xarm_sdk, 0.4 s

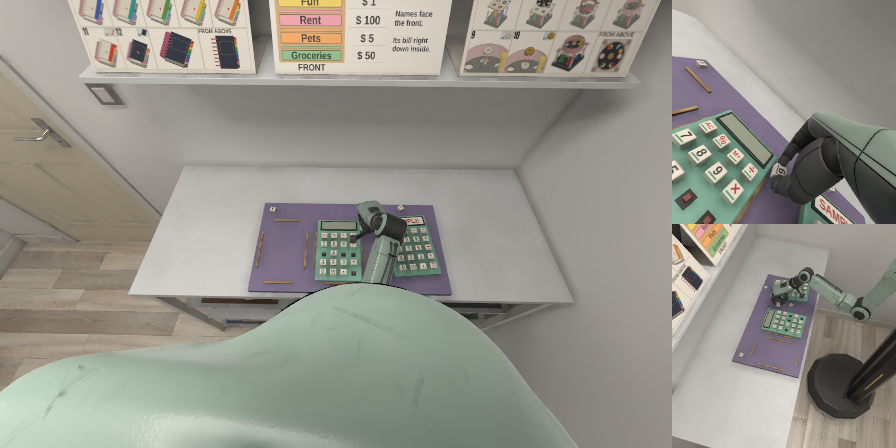R 601 81 935, 9 4 -99, 87 49 10, 7, tips 19 37 149, 21 73 150, 8 54 76, -13 51 68. Base. Camera 96 21 1754, 50 16 -85, 31 -95 0
arm.set_servo_cartesian([601.2, 80.9, 934.9, 174.3, 0.4, 119.4])
arm.set_gripper_position(52)
arm.move_thumb(19.3, 37.0, 148.5)
arm.move_index(21.2, 72.5, 150.0)
arm.move_middle(8.4, 53.6, 76.4)
arm.move_ring(-13.4, 51.1, 68.0)
base.move(0.0, 0.0, 0.0)

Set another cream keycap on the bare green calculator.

arm.set_servo_cartesian([568.1, 93.6, 934.9, 174.9, 0.0, 136.4])
arm.set_gripper_position(0)
arm.move_thumb(20.7, 51.1, 144.7)
arm.move_index(23.2, 59.5, 145.0)
arm.move_middle(8.4, 53.1, 76.6)
arm.move_ring(-13.4, 51.0, 67.9)
base.move(-0.1, 0.0, 0.0)
